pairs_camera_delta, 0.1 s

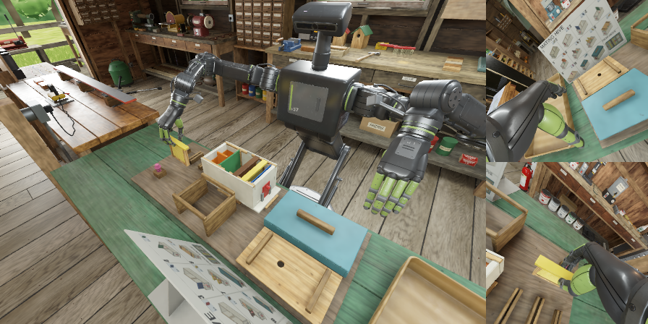R -268 -84 876, 4 77 63, -69 48 -54, 19, tips 15 29 124, 24 62 126, 6 63 125, -9 41 61, -21 40 55. L 318 67 516, 5 77 64, 64 -51 57, 96, tips 15 12 123, 21 -106 124, 4 -106 125, -13 -107 122, -28 -104 102. Base. Camera 646, -4 -77 -63

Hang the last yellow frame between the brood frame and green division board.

R: position x=+9 y=-28 z=-29 rotation rx=-0.1 ry=-2.9 rz=-2.5 grip=-15 thumb thumb_x=+1 thumb_y=+4 thumb_z=-1 index index_x=+0 index_y=-3 index_z=-1 middle middle_x=+0 middle_y=-2 middle_z=-1 ring ring_x=+0 ring_y=+0 ring_z=+0 little little_x=+0 little_y=+0 little_z=+0 | L: position x=+0 y=+0 z=+0 | base forward=+0 left=+0 turn_left=+0.0
